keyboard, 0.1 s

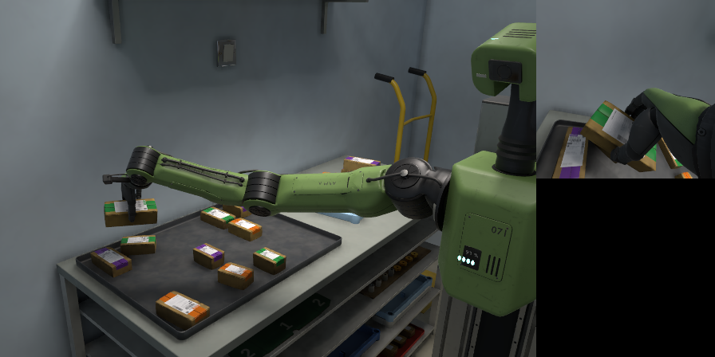R -362 510 1158, -14 97 18, -37 -22 90, 57, tips 16 7 125, 21 79 125, 4 79 125, -13 80 122. Base. Camera 1438, 1 34 94, 100 -2 0

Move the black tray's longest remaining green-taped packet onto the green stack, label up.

> d9 r3 w11 k2 e3 l1 x15 ring 1 -1 0
